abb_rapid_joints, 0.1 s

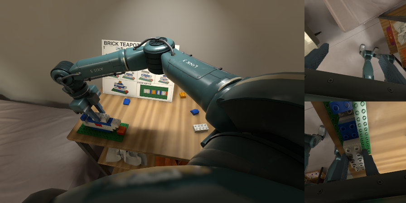R joints 85 15 -98 71 -87 94 17, 494 -92 108, -19 -16 -97, 62 -78 1, 31. L joints 120 64 -108 96 104 -97 31, 451 363 298, 0 0 -100, 0 -100 0, 110. Torso joints 396. Base. Head -39 46. Camera 90 -50 545, 54 -44 -72, -63 -78 0
T_ROB_R: MoveAbsJ [85.3,15.2,-98.2,70.7,-87.2,93.7,17.1], vmax, fine, tool0;
T_ROB_R: g_MoveTo 30.6;
T_ROB_L: MoveAbsJ [119.6,63.7,-108.0,95.7,103.6,-97.4,30.9], vmax, fine, tool0;
T_ROB_L: g_MoveTo 110.0;
Set_torso [395.8];
Set_base [0.0,0.0,0.0];
Set_head [-39.0,46.1];

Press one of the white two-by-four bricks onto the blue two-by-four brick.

T_ROB_R: MoveAbsJ [83.8,15.0,-98.9,69.6,-87.5,92.8,16.3], vmax, fine, tool0;
T_ROB_R: g_MoveTo 0.0;
T_ROB_L: MoveAbsJ [119.5,63.3,-108.0,95.3,103.7,-97.5,30.8], vmax, fine, tool0;
Set_torso [394.9];
Set_base [0.1,0.0,0.0];
Set_head [-38.8,46.1];
